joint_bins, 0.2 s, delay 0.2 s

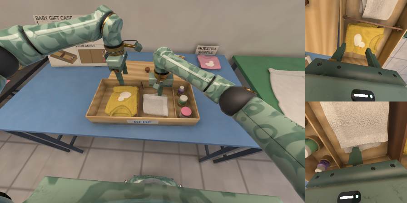R joints 77 4 -69 67 102 -121 -82, 556 -7 38, -1 0 -100, 0 100 0, 0. L joints 102 34 -89 90 -125 112 109, 550 168 148, 1 -1 -100, -100 1 -1, 60. Torso joints 261. Base. Head 4 54. Camera 172 5 486, 59 4 -81, 7 -100 0

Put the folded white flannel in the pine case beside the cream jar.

127 132 128 132 129 128 128 0 128 128 128 128 128 128 128 140 128 128 128 128 128 128
